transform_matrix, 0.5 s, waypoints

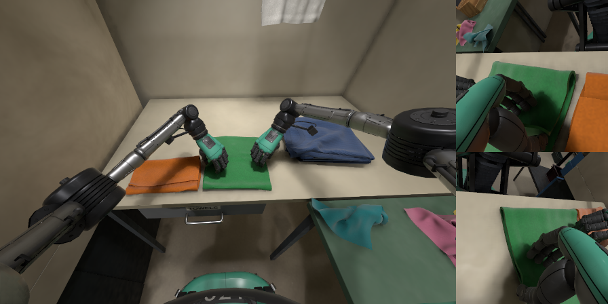R 525 -182 870, 8 1 -100, -65 75 -4, 42, tips 15 19 124, 21 76 125, 4 76 125, -13 76 122, -27 78 109. L 504 38 870, 8 -1 -100, 66 75 4, 44, tips 15 -17 124, 21 -77 125, 4 -76 125, -13 -76 122, -27 -79 109. Base. Head -3 41. Camera 118 -4 1346, 70 -4 -72, -5 -100 0
right matrix: -0.752 -0.655 0.076 0.525 -0.656 0.754 0.007 -0.182 -0.062 -0.045 -0.997 0.870; gripper: 0.042; thumb: 0.015 0.019 0.124; index: 0.021 0.076 0.125; middle: 0.004 0.076 0.125; ring: -0.013 0.076 0.122; little: -0.027 0.078 0.109
left matrix: -0.749 0.658 0.076 0.504 0.659 0.752 -0.009 0.038 -0.063 0.043 -0.997 0.870; gripper: 0.044; thumb: 0.015 -0.017 0.124; index: 0.021 -0.077 0.125; middle: 0.004 -0.076 0.125; ring: -0.013 -0.076 0.122; little: -0.027 -0.079 0.109
base: 0.000 0.000 0.000
head: -0.049 0.720

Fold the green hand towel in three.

right matrix: -0.752 -0.655 0.076 0.546 -0.656 0.754 0.006 -0.184 -0.061 -0.045 -0.997 0.873; gripper: 0.046; thumb: 0.015 0.016 0.124; index: 0.021 0.077 0.125; middle: 0.004 0.078 0.125; ring: -0.013 0.078 0.122; little: -0.027 0.080 0.109
left matrix: -0.749 0.658 0.076 0.524 0.659 0.752 -0.009 0.040 -0.063 0.044 -0.997 0.873; gripper: 0.046; thumb: 0.015 -0.015 0.124; index: 0.021 -0.078 0.125; middle: 0.004 -0.077 0.125; ring: -0.013 -0.078 0.122; little: -0.027 -0.080 0.109
head: -0.048 0.719
